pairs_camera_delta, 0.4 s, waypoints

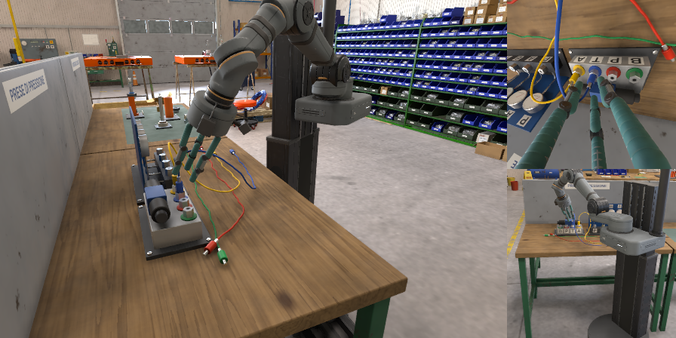R -167 3 789, -44 76 47, 76 60 -25, 36. Base. Camera 432, -1 -93 -36

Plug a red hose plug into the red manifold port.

position x=+41 y=-23 z=-12 rotation rx=-18.0 ry=+17.5 rz=-3.5 | base forward=+0 left=+0 turn_left=+0.0
